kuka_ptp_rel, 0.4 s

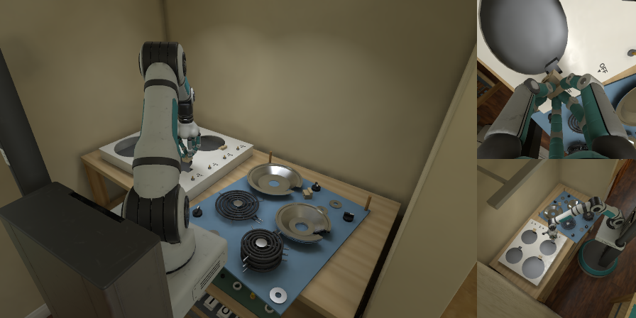R joints -35 41 84 0 55 129, 567 354 151, 0 0 -100, -7 -100 0, 8, tips 0 -15 146, 23 -8 146, 6 7 146, -6 9 146, -24 -9 146. Torso joints 773. Base. Camera -242 -367 761, 74 43 -51, 52 -86 2

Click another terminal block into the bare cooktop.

PTP_REL {A1 0.16, A2 0.03, A3 -0.06, A4 0.00, A5 0.03, A6 -0.16}
GRIP(0.0)
